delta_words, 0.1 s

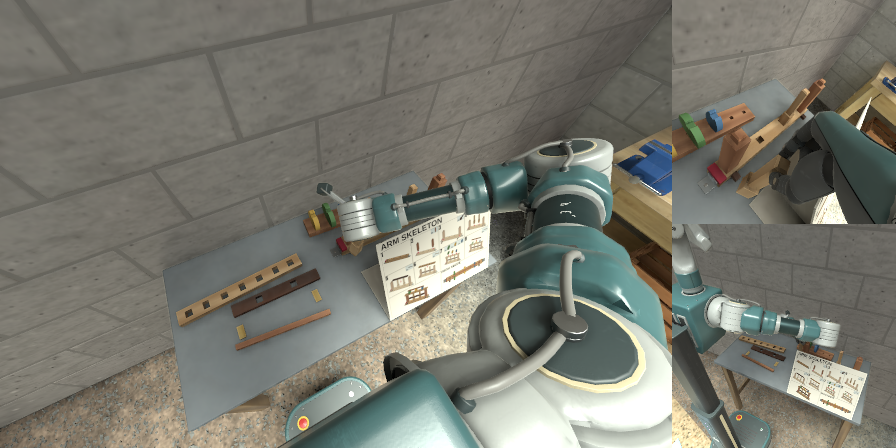R 72 605 405, -13 98 14, 65 -2 76, 6, tips 15 31 125, 15 60 126, 7 45 63, -11 43 56, -22 41 51. Base. Head -27 56. Camera 866, 0 83 56, 100 0 0

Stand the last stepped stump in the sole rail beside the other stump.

R right 27 up 6 away 47 cw 7 close 6t502518494i503482494m500499500r500500500l500500500 B500500500
